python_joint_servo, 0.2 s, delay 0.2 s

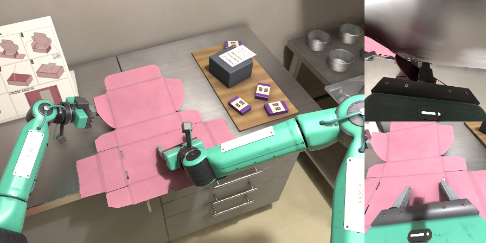R joints 116 34 -121 119 -142 61 -79, 653 -111 17, 84 10 -54, 12 -99 0, 80. L joints 83 19 -68 45 -59 62 -59, 849 61 38, 24 -83 -49, 96 29 -1, 0. Torso joints 441. Base. Camera 105 15 786, 62 -18 -76, -32 -94 -4
right.servo_j([2.032, 0.597, -2.111, 2.086, -2.478, 1.068, -1.386])
right.gripper.move(0.080)
left.servo_j([1.450, 0.334, -1.194, 0.793, -1.034, 1.075, -1.029])
left.gripper.move(0.000)
torso.move(0.441)
base.move(0.000, 0.000, 0.000)

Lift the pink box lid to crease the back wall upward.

right.servo_j([2.024, 0.586, -2.126, 2.072, -2.448, 1.060, -1.405])
left.servo_j([1.480, 0.456, -1.200, 1.067, -0.964, 1.161, -0.980])
torso.move(0.440)
